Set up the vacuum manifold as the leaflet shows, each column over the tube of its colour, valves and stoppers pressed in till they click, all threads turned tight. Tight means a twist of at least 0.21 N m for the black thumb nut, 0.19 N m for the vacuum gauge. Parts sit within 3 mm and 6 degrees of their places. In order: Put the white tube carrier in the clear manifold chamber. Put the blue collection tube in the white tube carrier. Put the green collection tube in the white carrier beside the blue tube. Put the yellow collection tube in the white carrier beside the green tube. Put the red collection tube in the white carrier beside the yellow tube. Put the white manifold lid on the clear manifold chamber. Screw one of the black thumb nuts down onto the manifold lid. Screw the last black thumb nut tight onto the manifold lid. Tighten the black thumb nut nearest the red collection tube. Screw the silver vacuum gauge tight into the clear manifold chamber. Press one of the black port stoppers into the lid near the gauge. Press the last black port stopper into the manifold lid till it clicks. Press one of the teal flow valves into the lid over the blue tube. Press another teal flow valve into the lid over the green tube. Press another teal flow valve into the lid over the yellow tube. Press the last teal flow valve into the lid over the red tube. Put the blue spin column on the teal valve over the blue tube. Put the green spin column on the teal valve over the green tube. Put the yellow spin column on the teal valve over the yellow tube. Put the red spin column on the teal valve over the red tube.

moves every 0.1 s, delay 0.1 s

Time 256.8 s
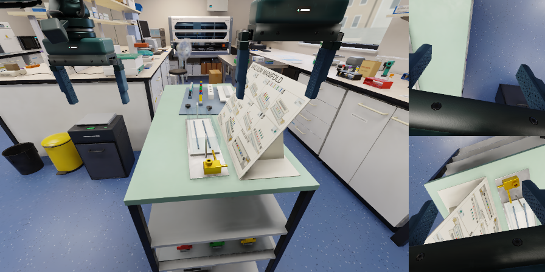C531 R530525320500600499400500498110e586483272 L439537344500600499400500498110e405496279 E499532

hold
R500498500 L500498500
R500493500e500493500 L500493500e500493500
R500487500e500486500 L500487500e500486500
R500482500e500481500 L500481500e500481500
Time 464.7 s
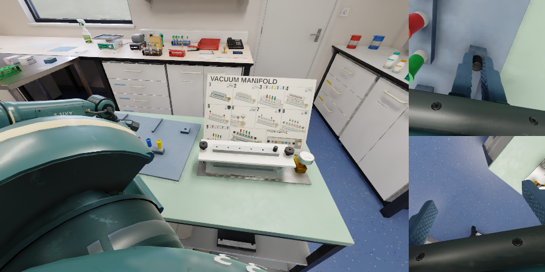C539 R589522268499600500432500573110e591480194 L421621363500600499479499402012e392540299 E547540

L508475499
L523471499500499500500e501499502
L535472498500498500500e504501510
L544477498500498500500e505502515
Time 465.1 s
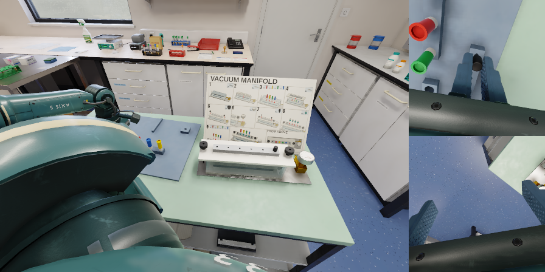C539 R589521268499600500432500573110e590480194 L428609362500600500480500402012e392538299 E547540

L548482498500498500500
L550485498
L551487497500498500500
L551487497500498500500
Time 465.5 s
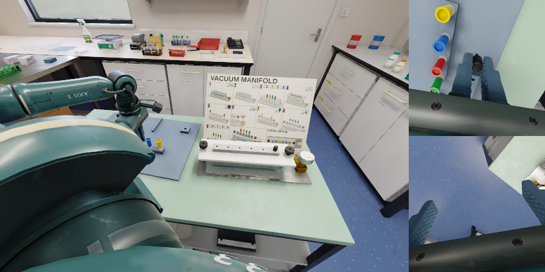C539 R589522268499600500432500573110e590480194 L446603361500600500482500402012e395539307 E547540

L551487497500498500500
L550488498
L551488498500498499500
L550487497
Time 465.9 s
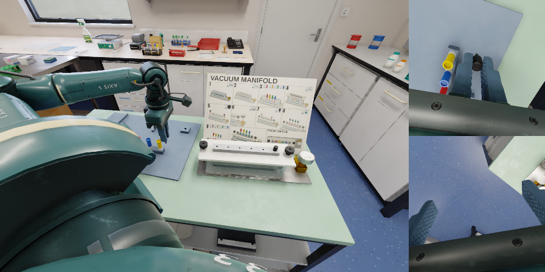C539 R589522268499600500432500573110e590480194 L472596360499600500485500401012e407540326 E547540

L550488497500498500500
L551491498500498500500
L550497498500498500500
L550502497500498500500e542500526
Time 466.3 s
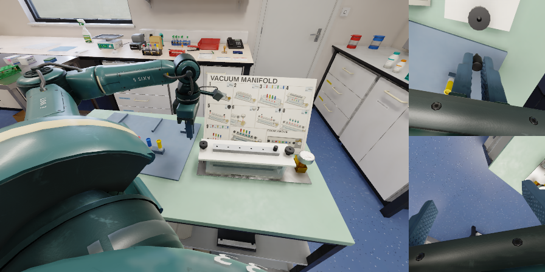C539 R589522268499600500432500573110e590480194 L494592359499600500488500401012e425542341 E547540

L542507498500498499500e535499519
L530511499
L517510499
L507505499
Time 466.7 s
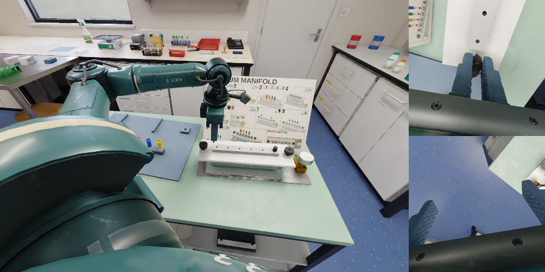C539 R589522268499600500432500573110e591480194 L511596358500600499491499400012e437543347 E547540

hold
L500500500500500500500
hold
L500503500
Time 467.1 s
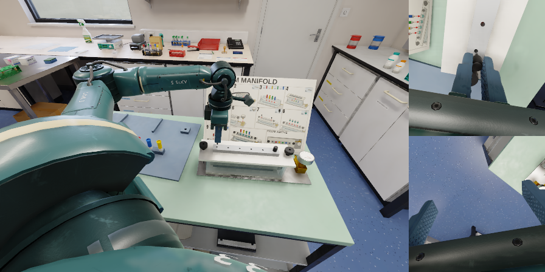C539 R589522268499600500432500573110e591480194 L512597358500600500491500400012e437543347 E547540

L499507501
L499508501
L499507501
L500506500
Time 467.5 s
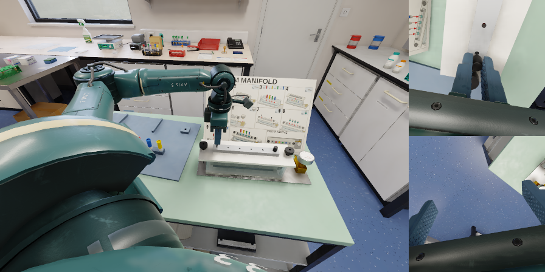C539 R589522268499600500432500573110e591480194 L512599358500600499491499400012e437544347 E547540

L500505500
L500503500
hold
hold
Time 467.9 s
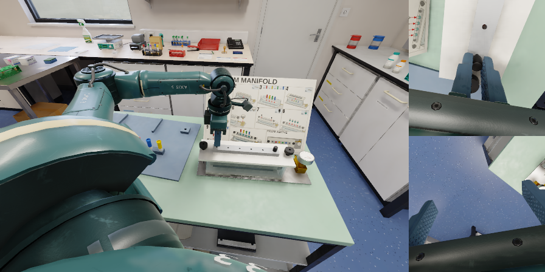C539 R589522268499600500432500573110e591480194 L511601358500600499491499400012e437544347 E547540

L500504500
L500508500
L500510500
L500510500
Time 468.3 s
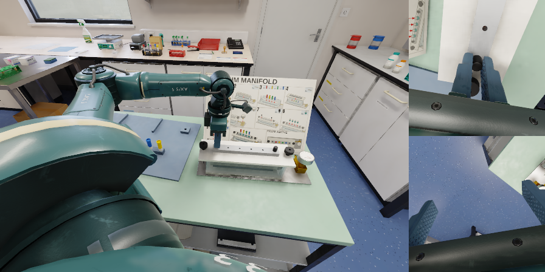C539 R589522268499600500432500573110e591480194 L511604358500600499491499400012e437545347 E547540

L500511500
L500515500
L500515500
hold
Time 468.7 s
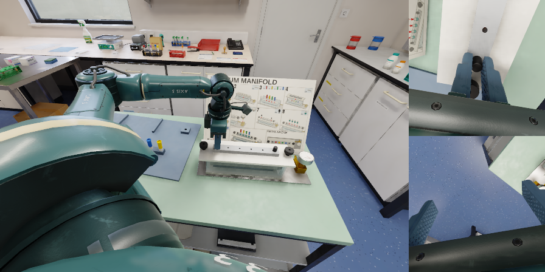C539 R589522268499600500432500573110e591480195 L512605359500600500491500400013e437545347 E547540

L499507500
L499503500
L499498500
L499495500
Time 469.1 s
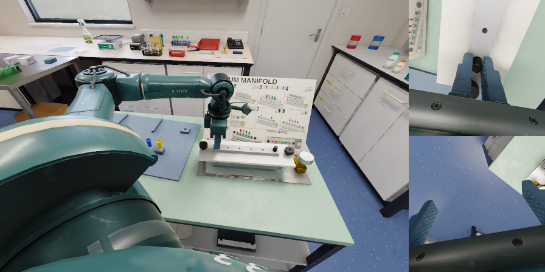C539 R589522268499600500432500573110e591480194 L512605358500600499491499400013e437545347 E547540

hold
L500494500
hold
hold
L499494500500500500520
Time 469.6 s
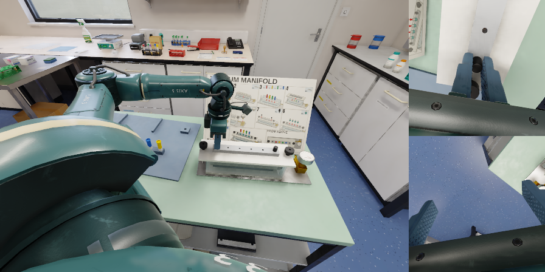C539 R589522268499600500432500573110e590480194 L511605358500600499491499400012e437545346 E547540

hold
hold
hold
hold
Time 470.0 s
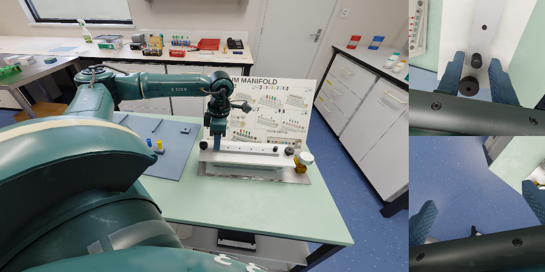C539 R589522268499600500432500573110e591480194 L511603358500600499491499400033e437545347 E547540

hold
L500494500
L499484500
L485482502
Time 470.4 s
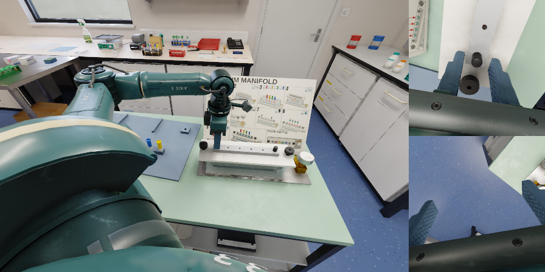C539 R589522268499600500432500573110e591480194 L511600358500600499491499400033e437544346 E547540

L462488505500501500500
L445496506
L437503507500501500500
L436506507500502501500
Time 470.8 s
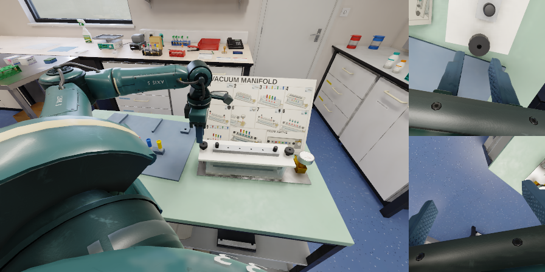C539 R589522268499600500432500573110e591480194 L494597360500600500490500401033e424542340 E547540

L436506507500502501500e458497462
L437507507e462499461
L435507508500501500500e468499460
L436506508500502500500e474497462
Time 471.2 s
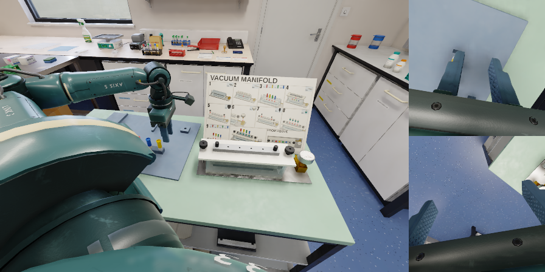C539 R589521268499600500432500573110e590480194 L465599364500600500487500401033e405540323 E547540

L436507507e480497466
L436507507500502501500e484497469
L436507507e487499472
L436506507500502500500
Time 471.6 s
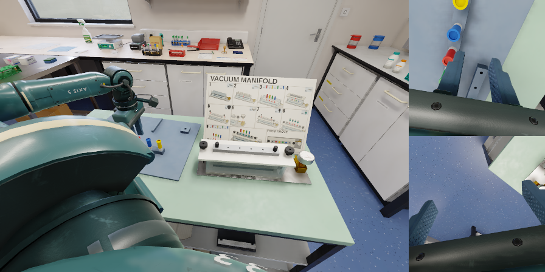C539 R589522268499600500432500573110e591480194 L433603367500600500484500401033e393539304 E547540

L437506508
L437507508500501501500
L436507508500502501500e497503491
L436506508e499505496
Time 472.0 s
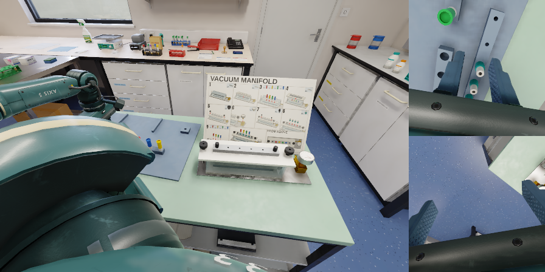C539 R589522268499600500432500573110e591480194 L404605371500600499482499402033e391539298 E547540

L435507507500502501500e501504504
L438507507500502501500e503505510
L438506508e505506517
L450510507500501501500e509507520
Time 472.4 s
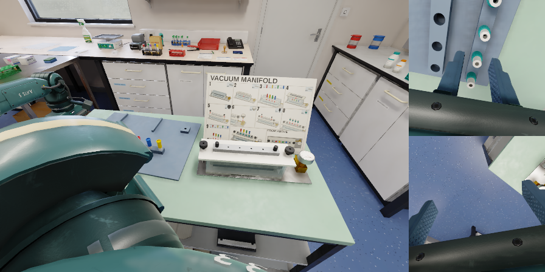C539 R589521268499600500432500573110e590480194 L376608374500600499480499402033e393541302 E547540

L467517505e508510518
L484521504501501501500
L494521503
L500515501
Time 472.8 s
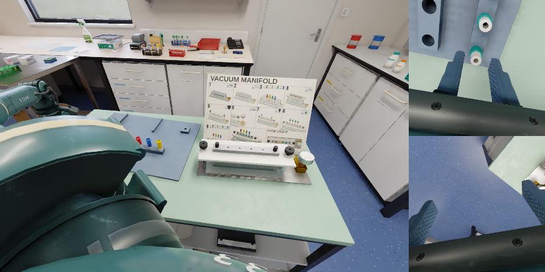C539 R589522268499600500432500573110e591480194 L366615375500600500479500402033e395545307 E547540

L501507501
hold
hold
hold
L500500500500500500467
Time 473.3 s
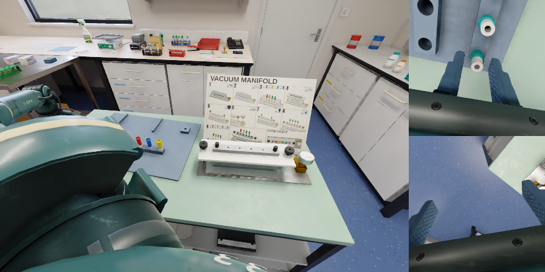C539 R589522268499600500432500573110e590480194 L366618375499600500479500402033e395546308 E547540

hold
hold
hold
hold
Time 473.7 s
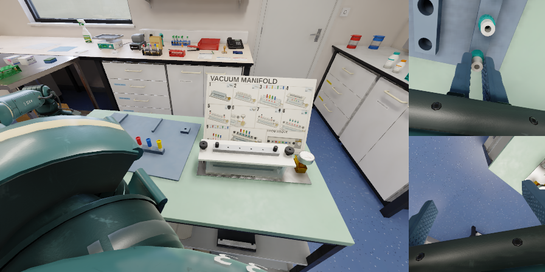C539 R589522268499600500432500573110e590480194 L366618375499600500479500402014e395546308 E547540

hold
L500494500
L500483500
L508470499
